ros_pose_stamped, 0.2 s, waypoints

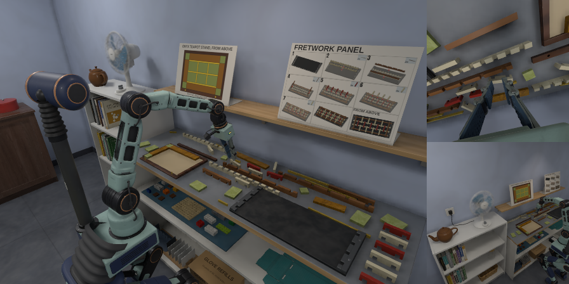R 575 -99 68, 29 -9 -95, 12 99 -6, 25. Base. Camera -298 -830 694, 64 63 -43, 68 -73 -4
pose: {position: {x: 0.5753, y: -0.0995, z: 0.0680}, orientation: {x: 0.054, y: 0.987, z: -0.037, w: 0.149}}
gripper: {position: 0.0254}
base: {forward: 0.0000, left: 0.0000, turn_left: 0.000}

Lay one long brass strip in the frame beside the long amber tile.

pose: {position: {x: 0.5840, y: -0.1388, z: 0.0721}, orientation: {x: -0.046, y: 0.977, z: -0.127, w: 0.165}}
base: {forward: 0.0000, left: 0.0001, turn_left: 0.000}
